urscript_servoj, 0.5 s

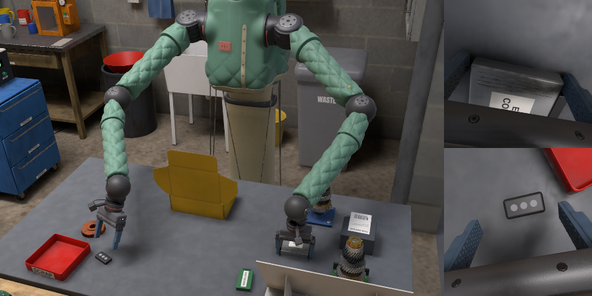R joints 68 22 -82 53 49 -62 62, 1082 -216 902, 42 -17 -89, -36 -93 0, 92. L joints 63 46 -86 69 77 -69 28, 884 445 833, 0 0 -100, 5 -100 0, 110. Torso joints 862. Base. Camera 2141 638 2032, -81 -29 -51, -32 95 -4
servoj([1.1844, 0.3767, -1.4390, 0.9205, 0.8607, -1.0771, 1.0813]) # right
rq_move(42) # right
servoj([1.1082, 0.7957, -1.4952, 1.1965, 1.3507, -1.2071, 0.4831]) # left
rq_move(0) # left
set_torso([0.862])
set_base([0.000, 0.000, 0.0000])

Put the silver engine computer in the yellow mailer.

servoj([1.1089, 0.7984, -1.4945, 1.2022, 1.3512, -1.2091, 0.4768]) # left
rq_move(93) # left
set_base([0.000, 0.000, 0.0001])
